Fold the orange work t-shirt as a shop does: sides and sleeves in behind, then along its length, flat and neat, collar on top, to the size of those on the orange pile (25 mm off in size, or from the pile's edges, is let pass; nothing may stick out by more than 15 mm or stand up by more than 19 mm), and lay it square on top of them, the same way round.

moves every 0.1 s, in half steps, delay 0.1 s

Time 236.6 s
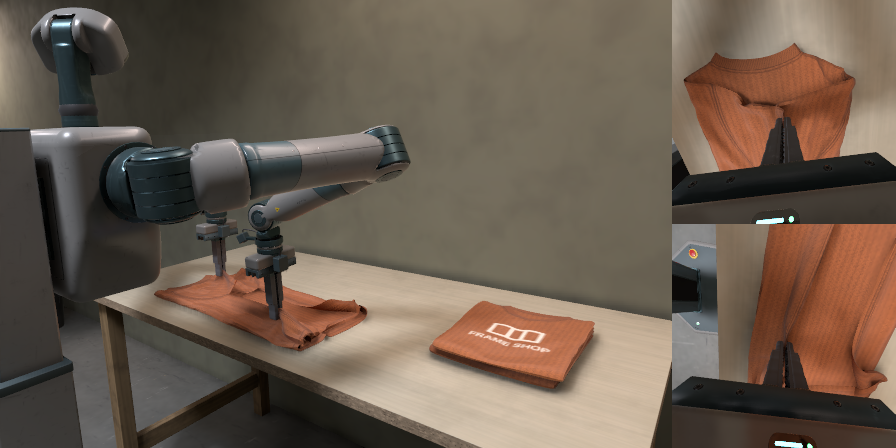C511 R461615544503600503563495577005e524510502 L405614632500600500564500577002e324520626

R516472513495500503500e505478490 L510496505
R516474513495500503500e501482494 L509496503
R512480511e501488497 L507496503
R509488506e502494496 L504498499
Re502498496
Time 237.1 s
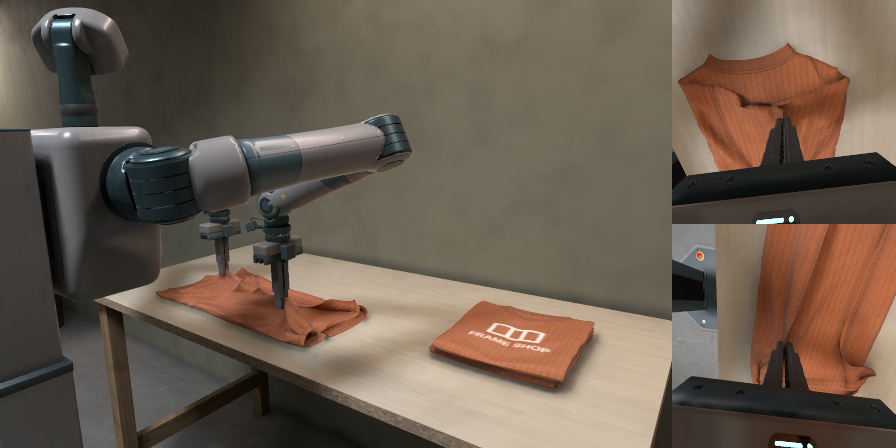C511 R464610548501600500563500578005e525506500 L407614634500600500564500577002e326520627

hold
hold
hold
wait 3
R501504497 L502500499
R499510496502500499500 L504502499503500498500
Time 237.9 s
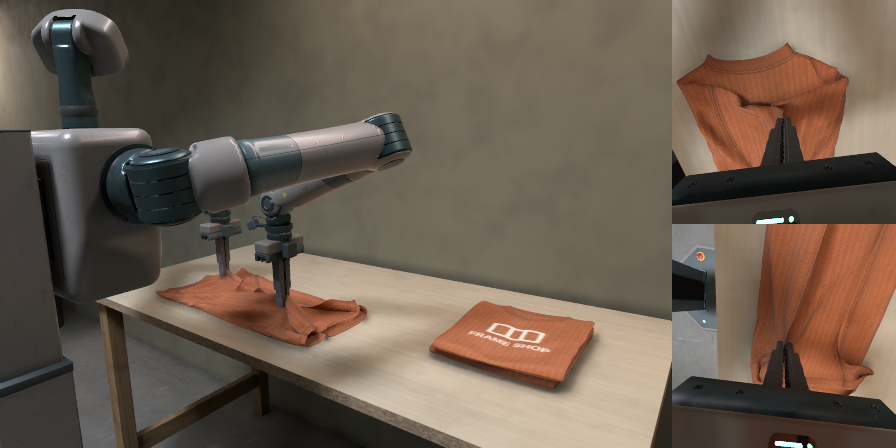C511 R465609548501600500563500578005e525506500 L407614634500600500564500577002e326520627

R501518494505500497500 L509506499505500497500
R503524493507500496500 L511510498507500496500
R503528493508500495500 L512512500508500495500
R503530493508500495500 L512514500507500493500
R503530493508500495500 L512516500507500493500
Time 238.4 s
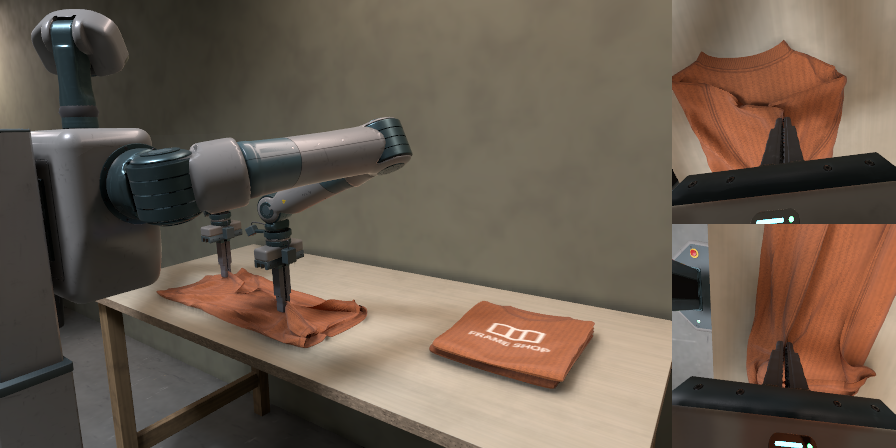C511 R465614547503600504563495577005e525510500 L409616634503600504564495577002e326521627

R500530493507500493500 L509518499507500493500
R500528493507500493500 L506520498507500493500
R498524494508500495500e497518507 L505518497507500493500
R498518494507500496500 L503514498507500496500e500504500
R498514494505500497500 L502510499507500496500
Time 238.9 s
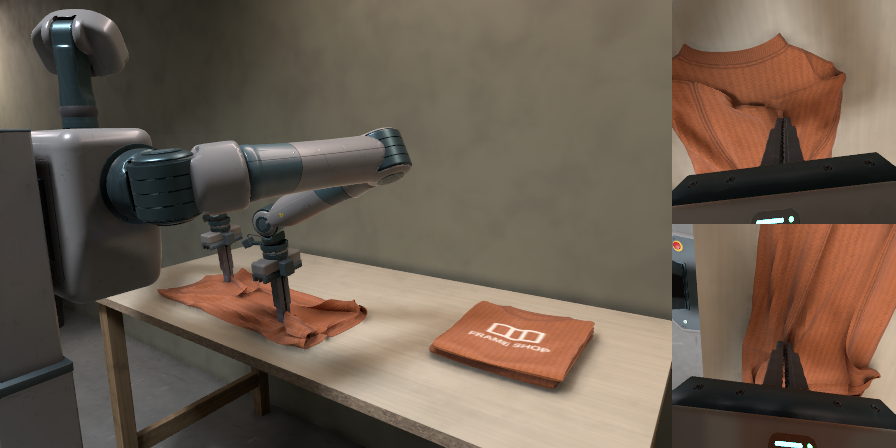C511 R465620546508599509563488577005e525514502 L410620634508599509563488577002e325524626

R498508494 L501506497
hold
R501500497502500499500
hold
hold
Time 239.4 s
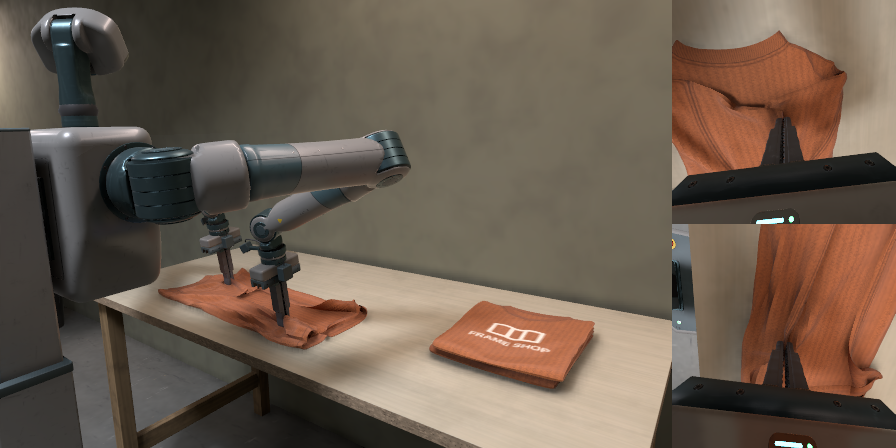C511 R465622546509599511563486577005e524515502 L411622634509599511563486576002e325524626

hold
hold
R502498499497500502511
R503496501493500504519
R504490502493500507500
R504478502493500507506
